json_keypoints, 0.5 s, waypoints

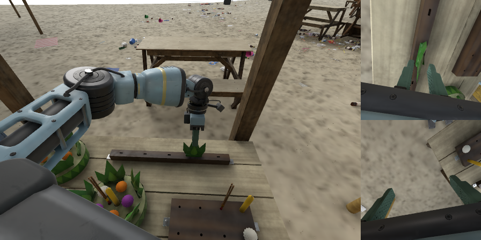R 325 -327 336, 0 0 -100, 0 100 0, 110. L 539 133 107, -28 -9 -96, -90 -33 29, 28. Base. Head 23 42. Camera 153 32 569, 68 29 -67, 39 -92 0
{"right": {"points": [324.6, -327.2, 455.7, 325.0, -392.0, 335.6, 324.9, -262.0, 335.8]}, "left": {"points": [572.6, 143.6, 221.7, 517.9, 124.9, 113.8, 560.7, 140.4, 100.0]}, "base": [0.0, 0.0, 0.000], "head": [0.396, 0.734]}

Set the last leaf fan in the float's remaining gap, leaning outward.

{"right": {"points": [324.8, -326.9, 455.6, 325.2, -391.8, 335.5, 325.1, -261.8, 335.7]}, "left": {"points": [562.0, 140.7, 187.2, 507.6, 121.2, 79.4, 550.4, 136.6, 65.5]}}
